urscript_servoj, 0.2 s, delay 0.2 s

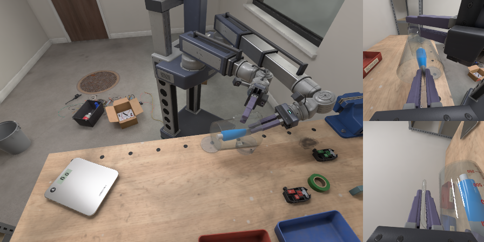R joints 15 6 6 -91 -68 -6, 479 -511 1122, 12 -99 2, -11 -3 -99, 9. L joints -37 178 184 67 -97 93, 506 -447 1026, -64 -66 -38, -74 67 9, 9. Torso joints 628. Camera 560 -920 1519, -43 52 -74, 79 61 -3
servoj([0.2542, 0.006, 0.006, -1.5950, -1.1951, -0.1025]) # right
rq_move(226) # right
servoj([-0.6449, 0.178, 0.184, 1.1743, -1.6846, 1.6176]) # left
rq_move(227) # left
set_torso([0.628])

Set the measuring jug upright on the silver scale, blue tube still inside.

servoj([0.2896, 0.007, 0.007, -1.5671, -1.2055, 0.0769]) # right
rq_move(255) # right
servoj([-0.6582, 0.182, 0.188, 1.1297, -1.6447, 1.5009]) # left
rq_move(255) # left
